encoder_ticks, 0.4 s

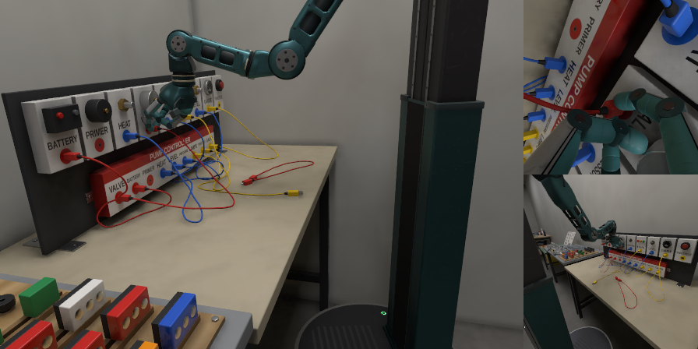R joints 2 27 81 -1 -105 16, 627 -47 201, 67 -22 -71, 68 -22 70, 22, tips 0 27 114, 11 7 149, -15 9 150. Torso joints 816. Base. Camera 312 962 372, 3 -95 -30, -100 -1 -5
2069,2357,2974,2032,857,2225,22,0,27,114,11,7,149,-15,9,150,816,0,0,2048

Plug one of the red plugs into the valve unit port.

2065,2339,3009,2031,851,2226,7,0,27,113,-7,-4,137,4,-2,140,816,0,0,2047
